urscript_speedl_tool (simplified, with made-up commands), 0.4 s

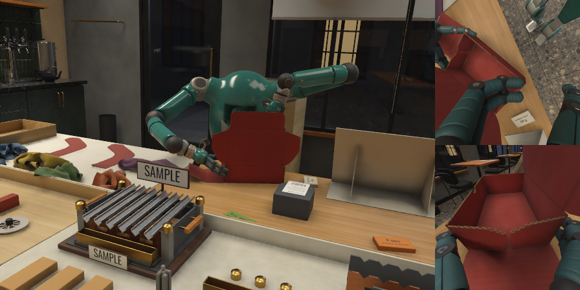R 53 484 1431, 93 36 1, 1 0 -100, 126, tips 0 -86 138, 12 88 138, -12 86 139. L 236 354 1523, -26 97 -1, 77 21 61, 63, tips 0 96 132, 12 14 125, -12 17 124. Base. Camera 530, 1 26 96, 100 -4 0

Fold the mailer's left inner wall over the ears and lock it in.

right: speedl(in_tool([0.019, 0.027, 0.048, 0.00, 0.00, 0.00]), a=5)
right: rq_move(0)
right: set_thumb([0.000, 0.000, 0.000])
right: set_index([0.000, 0.000, 0.000])
right: set_middle([0.000, 0.000, 0.000])
left: speedl(in_tool([0.000, 0.000, 0.000, 0.00, 0.00, 0.00]), a=5)
left: rq_move(126)
left: set_thumb([0.000, 0.000, 0.000])
left: set_index([0.000, 0.000, 0.000])
left: set_middle([0.000, 0.000, 0.000])
set_base([0.000, 0.000, 0.000])
